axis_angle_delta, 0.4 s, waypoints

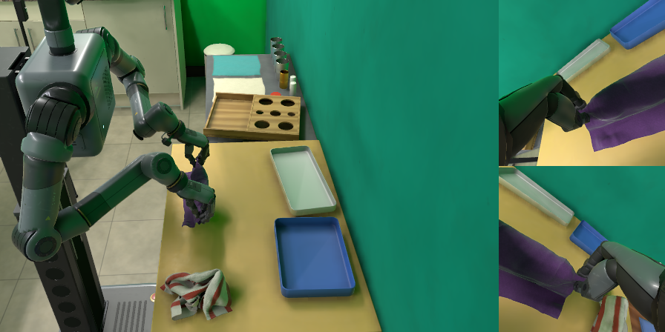R 381 -131 125, 3 0 -100, 100 -7 3, 0, tips 16 30 123, 23 45 123, 6 42 121, -13 48 121. L 365 121 126, 2 1 -100, -98 -18 -2, 0, tips 17 -35 123, 24 -50 125, 6 -49 124, -13 -47 121. Base. Camera 425 -1170 1077, 7 80 -60, 100 -8 1

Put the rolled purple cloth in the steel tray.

right position: 15.2 6.1 0.3; rotation: 0.02 -0.81 0.59 6.6; thumb: 0.3 1.9 -0.6; index: -0.1 -0.8 -0.4; middle: 0.0 -0.1 0.0; ring: 0.0 0.0 0.0
left position: 14.7 6.1 0.4; rotation: 0.09 -0.95 -0.29 5.6; thumb: 0.3 -2.2 -0.8; index: -0.1 1.4 -0.6; middle: 0.0 0.7 -0.4; ring: 0.0 -0.1 0.0
